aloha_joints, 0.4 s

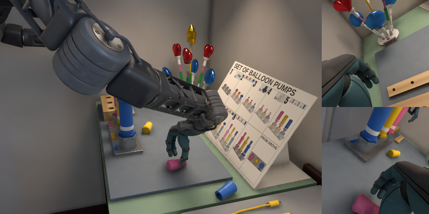R joints 31 40 -62 69 95 -63 -92, 420 -218 813, -8 -2 -100, -21 98 0, 40, tips 15 21 124, 23 75 125, 6 75 125, -10 40 66. L joints -44 15 12 126 11 -48 13, 297 354 895, -1 0 -100, -98 -18 1, 61, tips 15 -9 125, 23 -84 126, 6 -85 126, -10 -40 66. Torso joints 531. Base. Camera 176 -911 1285, 25 89 -38, 96 -27 -1
[-0.759, 0.258, 0.204, 2.193, 0.195, -0.834, 0.229, 0.63, 0.015, -0.009, 0.125, 0.023, -0.084, 0.126, 0.006, -0.085, 0.126, -0.010, -0.040, 0.066, 0.545, 0.691, -1.086, 1.213, 1.664, -1.098, -1.613, 0.41, 0.015, 0.021, 0.124, 0.023, 0.075, 0.125, 0.006, 0.075, 0.125, -0.010, 0.040, 0.066, 0.531, 0.000, 0.000, 0.000]

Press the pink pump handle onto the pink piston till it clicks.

[-0.759, 0.257, 0.204, 2.193, 0.195, -0.834, 0.229, 0.63, 0.015, -0.008, 0.125, 0.023, -0.085, 0.126, 0.006, -0.084, 0.126, -0.010, -0.040, 0.066, 0.534, 0.647, -1.083, 1.134, 1.664, -1.085, -1.663, 0.44, 0.015, 0.018, 0.124, 0.023, 0.075, 0.125, 0.006, 0.076, 0.125, -0.010, 0.041, 0.066, 0.531, 0.000, 0.000, 0.000]
